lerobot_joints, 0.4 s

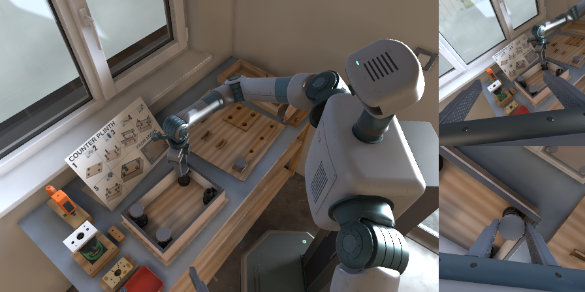R joints 48 41 -58 105 -120 98 64, 567 -248 127, 1 0 -100, -20 -98 0, 55. L joints 26 58 17 122 -69 81 -31, 506 322 546, 44 -80 -41, -90 -38 -21, 128. Torso joints 836. Base. Camera 383 482 1205, 2 -62 -78, -100 -4 0
{"right_j1.pos": 47.9, "right_j2.pos": 40.8, "right_j3.pos": -58.3, "right_j4.pos": 104.6, "right_j5.pos": -120.0, "right_j6.pos": 98.0, "right_j7.pos": 64.0, "right_grip.pos": 43, "left_j1.pos": 26.1, "left_j2.pos": 58.1, "left_j3.pos": 16.7, "left_j4.pos": 121.8, "left_j5.pos": -69.0, "left_j6.pos": 81.0, "left_j7.pos": -31.1, "left_grip.pos": 100, "t1.pos": 836.2, "forward.pos": 0.0, "left.pos": 0.0, "turn_left.pos": 0.0}

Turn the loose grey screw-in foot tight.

{"right_j1.pos": 40.8, "right_j2.pos": 36.9, "right_j3.pos": -47.1, "right_j4.pos": 104.7, "right_j5.pos": -125.4, "right_j6.pos": 105.0, "right_j7.pos": 123.8, "right_grip.pos": 39, "left_j1.pos": 26.0, "left_j2.pos": 58.1, "left_j3.pos": 16.8, "left_j4.pos": 121.8, "left_j5.pos": -69.0, "left_j6.pos": 81.0, "left_j7.pos": -31.1, "left_grip.pos": 100, "t1.pos": 836.2, "forward.pos": -0.1, "left.pos": 0.0, "turn_left.pos": 0.0}
